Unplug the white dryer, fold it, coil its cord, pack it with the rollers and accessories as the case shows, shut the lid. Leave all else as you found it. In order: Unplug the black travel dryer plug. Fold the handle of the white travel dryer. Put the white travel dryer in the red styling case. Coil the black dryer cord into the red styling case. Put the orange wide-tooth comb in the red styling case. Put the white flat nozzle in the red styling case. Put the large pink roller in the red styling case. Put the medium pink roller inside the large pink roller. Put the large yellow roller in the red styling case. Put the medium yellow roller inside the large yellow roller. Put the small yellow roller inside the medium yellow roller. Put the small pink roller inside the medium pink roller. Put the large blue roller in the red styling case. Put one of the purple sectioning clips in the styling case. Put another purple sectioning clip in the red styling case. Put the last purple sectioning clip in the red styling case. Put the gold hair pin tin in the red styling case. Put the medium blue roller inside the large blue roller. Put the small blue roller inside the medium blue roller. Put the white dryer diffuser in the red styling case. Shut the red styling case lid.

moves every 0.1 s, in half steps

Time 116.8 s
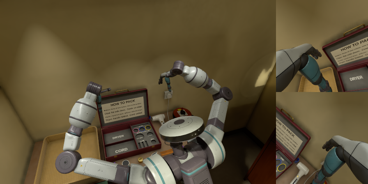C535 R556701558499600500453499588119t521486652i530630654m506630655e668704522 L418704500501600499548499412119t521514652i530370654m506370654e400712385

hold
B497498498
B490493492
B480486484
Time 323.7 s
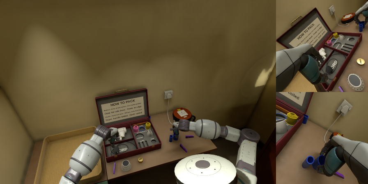C535 R581797505502600499499501600041t522527653i530588655m506588655e690743443 L451757454499600499484499401047t521476654i530409655m506408654e400725326

R498442499
R493412501e491462509
R482392504500498500500e481454515
R462382510500496500500e461448525
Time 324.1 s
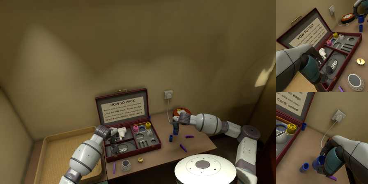C535 R578777506501600499498501600040t522527653i530587655m505588655e689737445 L451757453499600499484499401047t521476654i530409655m506408654e400725326

R441386515498492499500e440450535
R419398524500490500500e419452542
R401416529501490498500
R385434532501488498500
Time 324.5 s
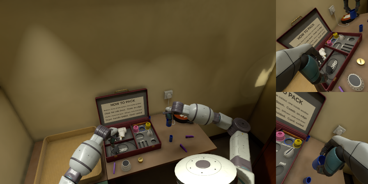C535 R560756511502600499491501600040t522527653i530587655m505588655e673727453 L451757453499600499484499401047t521476654i530409655m506408654e400724326

R378456533500486500500e388474540
R373478535502486501500e389484534
R372494537502486501500e383492529
R372516537502486501500t499510499e386502521
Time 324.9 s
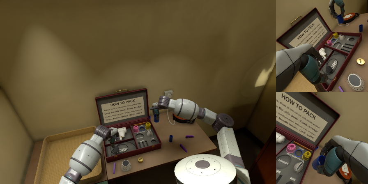C535 R533752520503600498480503598040t522527653i530587655m505588655e648723462 L451757454499600499484499401047t521476654i530409655m506408654e400725326

R377536535504486502500e394512516
R388566531504488502500e407530512
R401584529504488502500e416540507
R423600524504492502500e438550503
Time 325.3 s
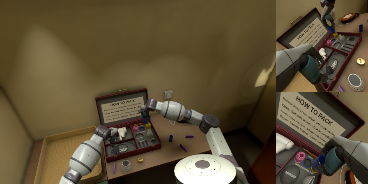C535 R512764526503600498472502596040t521526654i530587655m505588655e626727465 L451757453499600499484499401047t521476654i530409655m506408654e400725326

R449606517503494504500e462554501
R475600510e484552501
R491576504e493540501
R499544502502500501500e503524499
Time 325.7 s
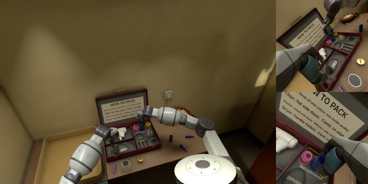C535 R504784528502600499470501595040t521526654i530587655m505588655e620737465 L451757454499600499484499401047t521476654i530409655m506408654e400725326

hold
R500502500
Rt501511498
hold
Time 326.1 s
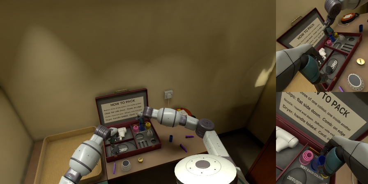C535 R504785528502600500469501595040t521527653i530587655m505588655e620738465 L451757453499600499484499401047t521476654i530409655m506408654e400725326

hold
R502502501
R501506503
R499510502
R498512504
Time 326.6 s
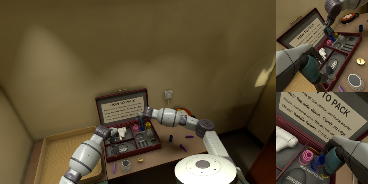C535 R504786529502600500469501595040t521527653i530587655m505588655e620738465 L451757453499600499484499401047t521476654i530409655m506408654e400725326

R498512504
R499512502
R500512500
R500512500
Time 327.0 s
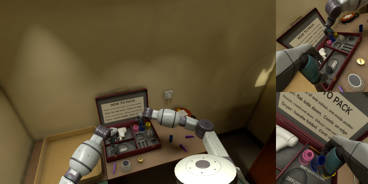C535 R504788529502600500469501595040t521527653i530587655m505588655e620740465 L451757454499600499484499401047t521476654i530409655m506408654e400725326

R500512500
R500512500
R500516500
R500512500
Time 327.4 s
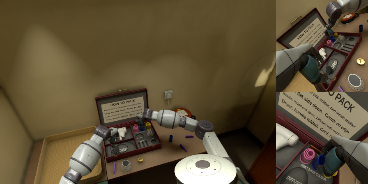C535 R504792529502600500469501595040t521526653i530587655m505588655e620741464 L451757454499600499484499401047t521476654i530409655m506408654e400725326

R500510500
R500508500
R500506500
hold
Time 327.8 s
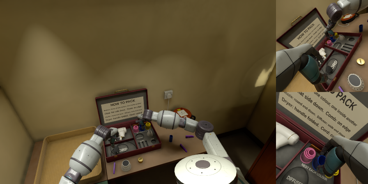C535 R504793529502600500469501595040t521527653i530587655m505588655e620742464 L451757453499600499484499401047t521476654i530409655m506408654e400725326

hold
Rt501505499i500497499m500498499 Lt500495500i500505500m500503500
Rt500499500i500499500m500499500 Lt500494500i500507500m500507500
Ri500501500m500501500 Lt500494500m500510500
Lt500494500i500506500m500505500
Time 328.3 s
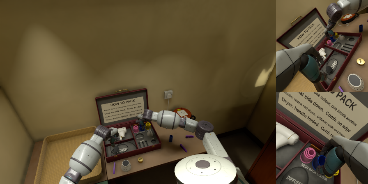C535 R504793529502600500469501595043t521525653i530588655m505589655e620742464 L451757453499600499484499401034t521470654i530415655m506416654e400725326

Rt500499500i500501500m500502500 Lt500495500m500504500
Ri500502500 Lt500497499i500504499m500501500
Rt500495500i500506500m500505500 Lt500499500i500501500
Rt500493500i500508500m500507500 Lt500499500m500501500
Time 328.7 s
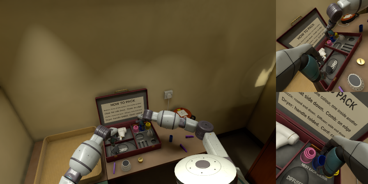C535 R504793529502600500469501595049t521522653i530592655m505592655e620743464 L451757454499600499484499401028t522467653i530419655m506417654e400725326

Rt500495500
hold
Rt501500500
hold
R500486500 L512502504500502500500
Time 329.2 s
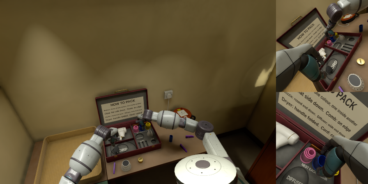C535 R504793529502600500469501595058t521519653i530597655m505597655e620743464 L451757453499600499484499401027t522466653i530418655m506418654e400725326

R500460500e499474502 L535506511500506500500
R514434498498498499500e514460503 L563512518500512500500
R541416494498496499500e541458503 L587518523502516501500
R572416491500494500500e576464500 L603520527500518500500e510492565
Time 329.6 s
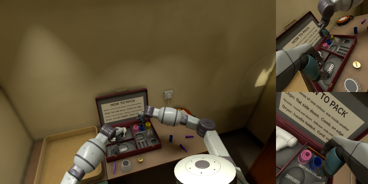C535 R507781528502600499468501595058t522519653i530597655m505597655e623736465 L463760457499600500476499403027t522466653i530418655m506418654e401725334

R598426487499492502500e601470495 L614522531500520500500e511490577
R617440485499490502500e617480489 L621524531500522500500e518494585
R624452484498490499500e623486481 L621526531500522500500e521498591
R627462483498490499500e622492476 L618526532501522498500e529500590
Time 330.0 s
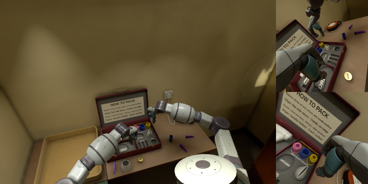C535 R531768525502600500462500592058t522519653i530597655m505597655e647731462 L488765463498600499461499408027t522466653i530418655m506418654e405723352

R627466483497488501500e623494468 L617524534501522498500e532502592
R630472482497488501500e621496460 L618524532500522500500e536502598
R632474481498490499500e617498454 L620524533500522500500e544502600
R632478481498490499500e614500447 L620526533501522498500e549504598
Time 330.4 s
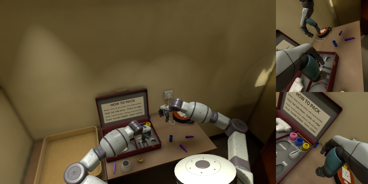C535 R558761520501600501455500589058t522519653i530597655m505597655e673730453 L514770469498600499446499416027t522466653i530418655m506418654e414723373

R632480481498488499500e612502442 L618528532501522498500e555508595
R631482483497488501500e608502436 L616528531501520498500e559510592
R632486481497488501500e602502430 L619528531501520498500e564510590
R632488481498488499500e598504426 L618528532501522498500e570512589
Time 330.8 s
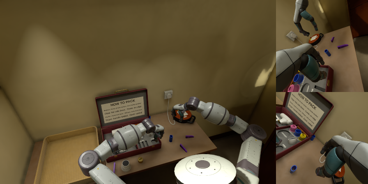C535 R585757515501600500447500585058t522519653i530597655m505597655e696731439 L539776476499600499434499425027t522466653i530418655m506418654e427725393

R634490482500490500500e591502420 L618528532503522499500e577516588
R634494482497490501500e586504418 L616530531502522501500e580518582
R631494483497490501500e578502416 L616530531501522498500e584518578
R629500484498490499500e568502418 L613532530501520498500e585522572
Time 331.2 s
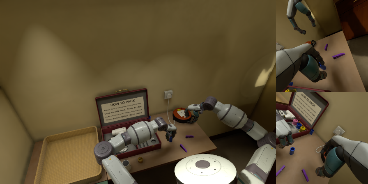C535 R614755510501600500440500580058t522519653i530597655m505597655e714731421 L565782482499600500422499437027t522466653i530418655m506418654e445728411

R622502485500490500500e564502422 L605534528501518498500e581524561
R604508485500490500500 L589534524503516499500e572524549
R580516488 L564532519503512499500e553522533
R548516493498496499500 L538524513501508498500
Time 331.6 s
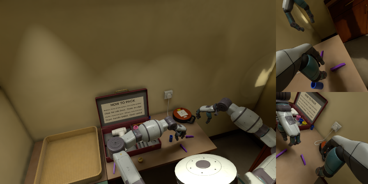C535 R636757507501600501435500576058t522519653i530597655m505597655e725731406 L584789487499600500415499447027t522466653i530418655m506418654e461733421

R519506498
hold
hold
hold
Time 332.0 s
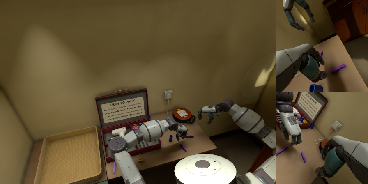C535 R638758506501600500434501575058t522519653i530597655m505597655e726732404 L586791488500600500415500448027t522466653i530418655m506418654e463734422

L510514480
R500502500 L517532462
L518552460499500502500
L513560470e502524501
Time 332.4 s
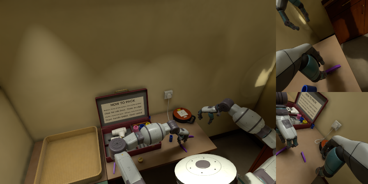C535 R639758506501600500434501575058t522519653i530597655m505597655e726732404 L589797482499600500415499448027t522466653i530418655m506418654e462737422

L508558484e502524501
L501542494e500518500
L501522498e501514498
Le501508498
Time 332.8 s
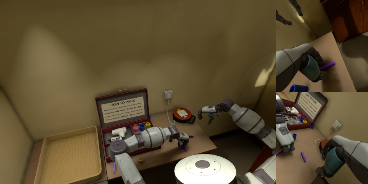C535 R639758506501600500434501575058t522519653i530597655m505597655e726732404 L590806479499600500414499448027t522466653i530418655m506418654e463741422

hold
hold
Lt500498500i500504500m500502500
Lt500495500i500507500m500505500
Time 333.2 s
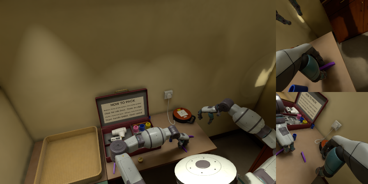C535 R639758506501600500434501575058t522519653i530597655m505597655e726732404 L590806479499600500414499448026t522465653i529419655m506418654e463741422

Lt500495500
Lt500495500i500507500m500505500
Lt500495500i500507500m500505500
Lt500495500i500507499m500505500
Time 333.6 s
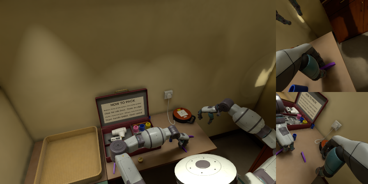C535 R639758506501600500434501575058t522519653i530597655m505597655e726732404 L590806479499600500414499448013t522459653i529428655m506425654e463741422

Lt499495500i500508499m500505500
Lt500500499i500502499m500505500
Lt500500499m500505500
Lt501493498i500504498m500501499
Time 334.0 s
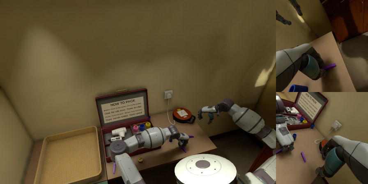C535 R639758506501600500434501575058t522519653i530597655m505597655e726732404 L590806479499600500415499448009t521459654i530431655m506429655e463741422

Lt501488497i500506498
Lt501485497i500509498m500500499
L500496500t501487497m500502499
L498474499t501489497i500509497m500504498
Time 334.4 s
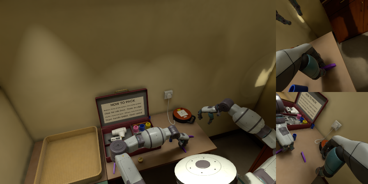C535 R639758506501600500434501575058t522519653i530597655m505597655e726732404 L590806479499600500415499448007t521456653i530431655m506428655e463741422

L496448500
L488420501e490452497
L475404501499502502500e484442492
L453396499498504504500e474444485
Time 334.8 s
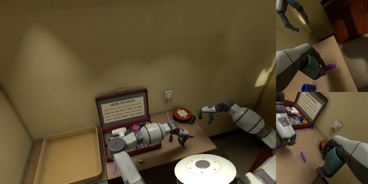C535 R639758506501600500434501575058t522519653i530597655m505597655e726732404 L587791479499600500414499449007t521457653i530431655m505428654e460733421

L433400500496506504500e462448474
L414412502495508506500e453454465
L402420504496508507500e454462463
L392440502494510508500e447476458
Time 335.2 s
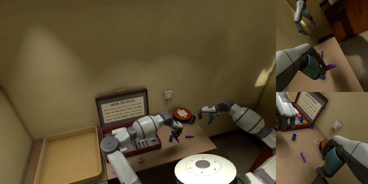C535 R639758506501600500434501575058t522519653i530597655m505597655e726732404 L569771480495600498412495453007t521457653i530431655m505428654e450723414

L384454504494510508500e451486460
L378466506495510511500e452490458
L377480503495510511500e453494456
L375492504495510511500e458496459
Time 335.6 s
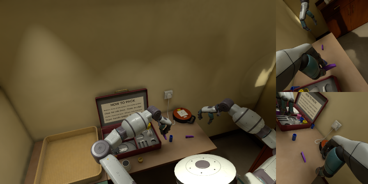C535 R639758506501600500434501575058t522519653i530597655m505597655e726732404 L544763481488599496409488460007t521457653i530431655m505428654e439721405

L373506503495510511500e460504460
L375524504495510511500e462512461
L379540504496510509500e463522462
L391560503496510509500e468532466
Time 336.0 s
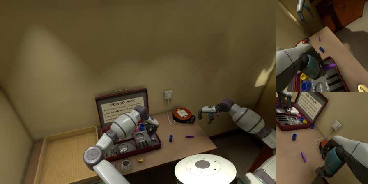C535 R639758506501600500434501575058t522519653i530597655m505597655e726732404 L521766482482598495407481467007t521457653i530431655m505428654e430723396

L403576503496508509500e474534471
L427590504496506507500e481536479
L449596504499504506500e485538481
L473586500e493536492
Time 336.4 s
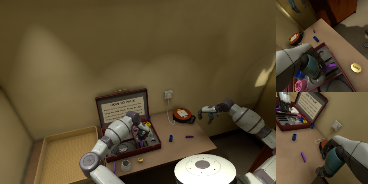C535 R639758506501600500434501575058t522519653i530597655m505597655e726732404 L501785483477597494407476473007t521457653i530431655m505428654e425732391

L487564500e497526496
L496538498
hold
hold
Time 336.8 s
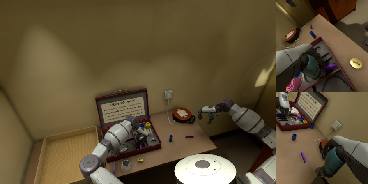C535 R639758506501600500434501575058t522519653i530597655m505597655e726732404 L499794483476597494407475473007t521457653i530431655m505428654e425735390

hold
hold
L501504503502494501500
L504508506504486502500
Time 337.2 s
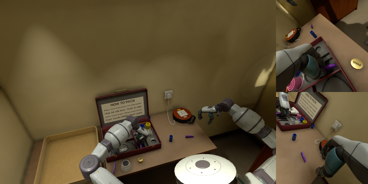C535 R639758506501600500434501575058t522519653i530597655m505597655e726732404 L499795483476597494408475470007t521457653i530431655m505428654e425735390

L504510504504482502500
L503510504504488502500
L499512502502494501500t502488497i499509497
L498512499
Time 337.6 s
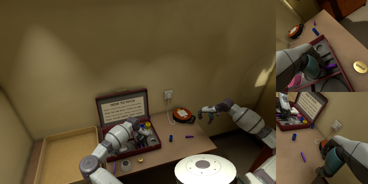C535 R639758506501600500434501575058t522519653i530597655m505597655e726732404 L500797484475597493411475462007t521457653i530431655m505428654e424736389

L496510498
L498506499
hold
hold
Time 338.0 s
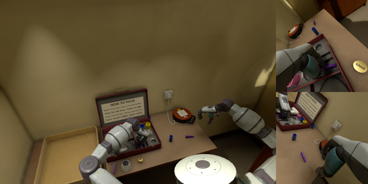C535 R639758506501600500434501575058t522519653i530597655m505597655e726732404 L499798484475597494411475462007t521457654i530431655m505428654e424737389

L500500500t502491497i499508497m501503499
Lt501496499i500503499m500501500
Lt500501500i500499500m500499500
hold
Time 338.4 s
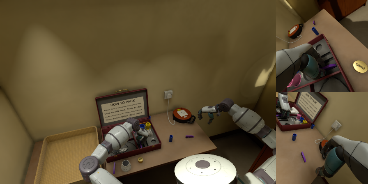C535 R639758506501600500434501575058t522519653i530597655m505597655e726732404 L499798484475597494411475462009t521458654i530430655m505428655e424737389

Lt500501500i500499500m500499500
Li500499500m500499500
Lt500502500i500497500m500497500
Lt500505500i500494500m500495500
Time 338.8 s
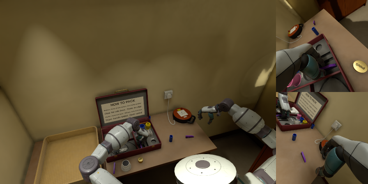C535 R639758506501600500434501575058t522519653i530597655m505597655e726732404 L499798484475597494411475462013t521460654i530428655m505425655e424737389

Lt500503500
Lt501501500m500498500
hold
Lt501499499i500500499m500501500
R502500501 L500498500
R518496504 L506478501500498500500
